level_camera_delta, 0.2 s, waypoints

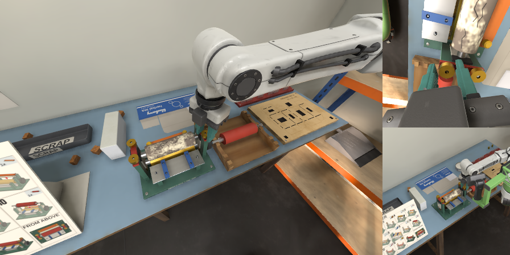R 44 317 244, 0 100 0, -71 0 70, 34. Base. Head -25 50. Camera 478, 0 76 64, 100 0 0

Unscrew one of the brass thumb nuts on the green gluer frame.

R500500500500556500500 B500500500
